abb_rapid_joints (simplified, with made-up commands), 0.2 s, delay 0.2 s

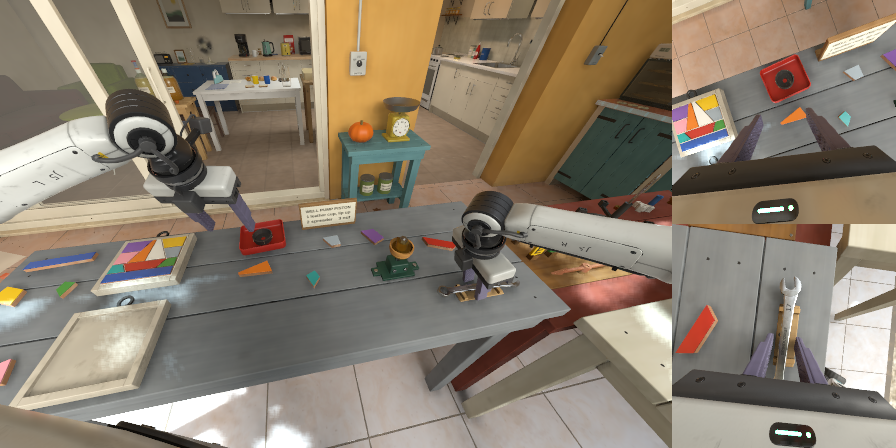R joints 89 33 -104 90 -108 87 128, 530 -243 22, 14 -31 -94, -93 -37 -2, 40. L joints 76 69 -62 120 -105 96 60, 461 334 168, 33 8 -94, 22 -98 -1, 80. Torso joints 388. Base. Head 13 42. Camera 152 19 504, 73 17 -67, 23 -97 0
T_ROB_R: MoveAbsJ [88.7,33.5,-103.9,90.4,-108.0,86.7,128.0], v10, fine, tool0;
T_ROB_R: g_MoveTo 39.5;
T_ROB_L: MoveAbsJ [76.2,68.8,-62.0,120.2,-104.7,96.2,59.6], v10, fine, tool0;
T_ROB_L: g_MoveTo 80.4;
Set_torso [387.6];
Set_base [0.0,0.0,0.0];
Set_head [13.0,41.8];

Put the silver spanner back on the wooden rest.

T_ROB_R: MoveAbsJ [92.2,35.3,-102.0,93.5,-105.9,89.4,124.8], v150, fine, tool0;
T_ROB_R: g_MoveTo 79.5;
Set_base [0.1,0.1,0.0];
